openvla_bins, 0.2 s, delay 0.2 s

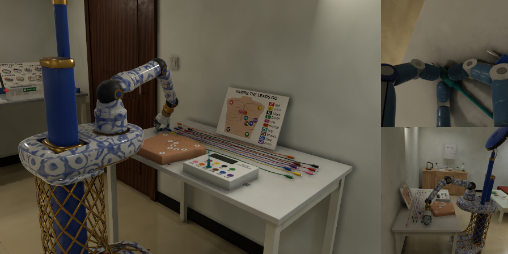R -209 19 2106, -40 66 63, 55 73 -41, 13, tips 0 -15 133, 13 6 133, -13 6 132. Base. Camera 614, 3 -96 -28

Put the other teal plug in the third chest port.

128 122 126 128 128 128 0 128 131 127 124 125 126 131 126 126 128 128 128
